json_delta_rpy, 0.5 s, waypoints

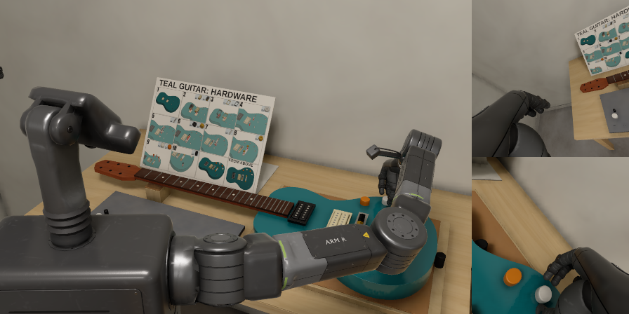R 508 -645 77, -5 6 -100, 100 -4 -5, 35, tips 15 21 124, 24 72 125, 6 72 125, -10 40 65, -22 40 58. L 389 268 460, 1 -1 -100, -100 0 -1, 96, tips 15 12 123, 21 -106 124, 4 -106 125, -13 -107 122, -28 -104 102. Base. Camera -529 -263 817, 86 2 -51, 1 -100 -2

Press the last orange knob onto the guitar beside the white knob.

{"right": {"position": {"x": 0.2, "y": 0.1, "z": 18.0}, "thumb": {"thumb_x": 0.2, "thumb_y": -0.7, "thumb_z": 0.0}, "index": {"index_x": 0.0, "index_y": 0.1, "index_z": 0.0}, "middle": {"middle_x": 0.0, "middle_y": 0.1, "middle_z": 0.0}, "ring": {"ring_x": 0.0, "ring_y": 0.1, "ring_z": 1.1}, "little": {"little_x": 0.4, "little_y": -0.5, "little_z": 1.2}}, "left": {"position": {"x": -0.1, "y": -0.2, "z": 0.1}}, "base": {"forward": -0.1, "left": 0.0, "turn_left": 0.0}}
